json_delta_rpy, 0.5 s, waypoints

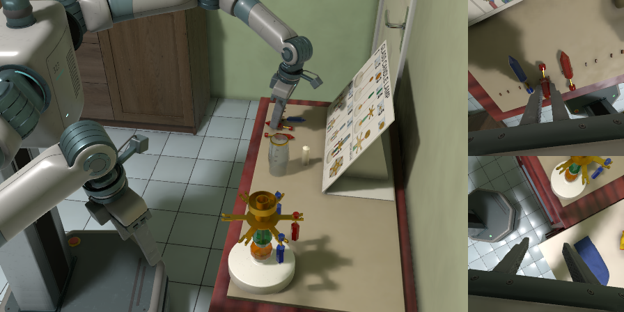R 387 -508 245, 14 15 -98, 71 -71 -1, 75. L 669 180 31, -19 8 -98, -36 -93 0, 17. Camera 592 -1168 988, -3 78 -63, 100 2 -2

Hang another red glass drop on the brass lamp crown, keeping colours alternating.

{"right": {"position": {"x": 0.4, "y": 0.4, "z": 0.2}, "rotation": {"roll": -0.3, "pitch": -0.5, "yaw": 0.1}}, "left": {"position": {"x": -3.1, "y": -14.8, "z": 45.8}, "rotation": {"roll": -2.8, "pitch": -4.6, "yaw": -0.5}, "grip": 0.10}}
